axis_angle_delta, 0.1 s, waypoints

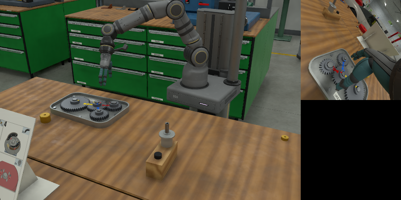R 464 -235 148, 1 0 -100, 92 39 0, 81, tips 13 -11 103, 18 89 104, 3 89 105. Base. Camera 1419 663 669, -74 -51 -43, -57 82 -1

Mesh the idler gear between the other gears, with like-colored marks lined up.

position: -2.8 1.6 1.0; rotation: 0.46 0.43 -0.78 1.0; thumb: 0.0 0.0 0.0; index: 0.0 0.0 0.0; middle: 0.0 0.0 0.0
base: 0.0 -0.1 0.0
